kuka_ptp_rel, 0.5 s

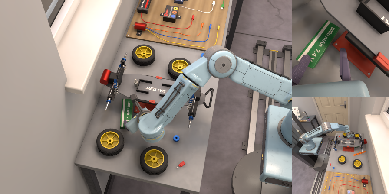R joints 4 62 45 84 -129 104 -109, 693 85 68, 41 -68 -60, -60 -70 38, 71. Torso joints 492. Base. Camera 466 809 1301, 15 -53 -83, -97 -25 -2

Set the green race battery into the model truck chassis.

PTP_REL {A1 0.14, A2 -0.77, A3 0.05, A4 2.50, A5 0.22, A6 0.28, A7 1.72}
GRIP(72.0)
